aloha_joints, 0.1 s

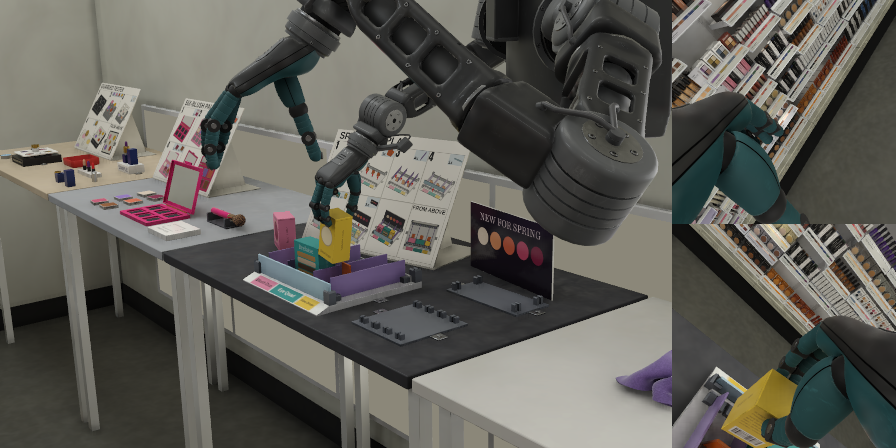R joints 102 113 -136 134 48 -32 3, 340 -394 178, 10 -17 -98, 86 51 0, 36, tips 15 19 124, 23 70 125, 6 70 126, -10 43 56. L joints 33 61 -11 132 58 -98 42, 460 302 433, 0 0 -100, -100 0 0, 96, tips 15 12 123, 21 -106 124, 4 -106 125, -12 -107 122. Torso joints 530. Base. Camera 440 1359 617, -5 -97 -25, -100 7 -4
[0.569, 1.071, -0.200, 2.305, 1.016, -1.707, 0.727, 1.00, 0.015, 0.012, 0.123, 0.021, -0.106, 0.124, 0.004, -0.106, 0.125, -0.012, -0.107, 0.122, 1.781, 1.971, -2.367, 2.332, 0.835, -0.564, 0.044, 0.38, 0.015, 0.019, 0.124, 0.023, 0.070, 0.125, 0.006, 0.070, 0.126, -0.010, 0.043, 0.056, 0.530, 0.000, 0.000, 0.000]

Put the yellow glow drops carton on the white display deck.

[0.570, 1.071, -0.200, 2.305, 1.017, -1.707, 0.727, 1.00, 0.015, 0.012, 0.123, 0.021, -0.106, 0.124, 0.004, -0.106, 0.125, -0.012, -0.107, 0.122, 1.748, 1.915, -2.411, 2.294, 0.713, -0.493, 0.164, 0.23, 0.016, 0.037, 0.121, 0.022, 0.061, 0.123, 0.006, 0.060, 0.123, -0.010, 0.043, 0.056, 0.530, 0.000, 0.000, 0.000]
